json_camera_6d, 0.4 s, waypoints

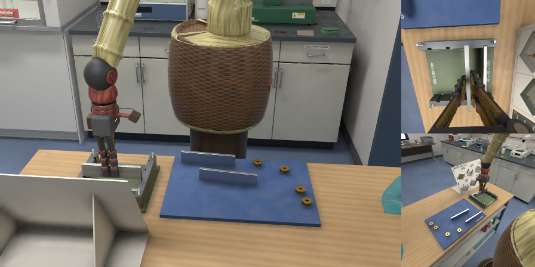R -249 96 1217, 0 88 47, -9 47 -88, 10. Base. Camera 749, 0 -88 -48
{"arm": {"position": [-0.249, 0.096, 1.217], "rotation": [0.996, 0.043, -0.083, -0.093, 0.473, -0.876], "gripper": 0.010}, "base": [0.000, 0.000, 0.000]}

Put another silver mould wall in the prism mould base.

{"arm": {"position": [-0.249, 0.101, 1.220], "rotation": [0.996, 0.043, -0.075, -0.086, 0.474, -0.876], "gripper": 0.000}, "base": [0.000, 0.000, 0.000]}
